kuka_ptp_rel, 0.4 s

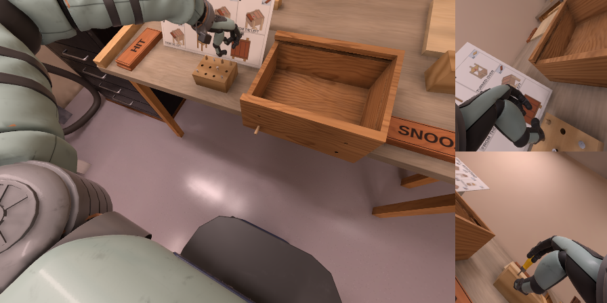R joints 19 47 8 131 42 -50 38, 568 -274 869, 68 19 -71, 68 18 71, 43, tips 13 12 105, 18 67 106, 4 67 105. L joints 101 82 -91 97 102 -43 25, 635 290 809, 0 0 -100, -90 44 0, 10, tips 14 -23 91, 15 -56 92, 5 -36 62. Torso joints 107. Base. Head 27 50. Camera 222 35 1179, 29 29 -91, 43 -89 -15

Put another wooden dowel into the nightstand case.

R: PTP_REL {A1 0.00, A2 0.06, A3 0.09, A4 0.06, A5 0.08, A6 -0.05, A7 0.05}
R: GRIP(42.7)
L: PTP_REL {A1 -2.54, A2 -1.83, A3 -2.51, A4 -0.95, A5 -4.56, A6 5.48, A7 0.30}
L: GRIP(10.1)
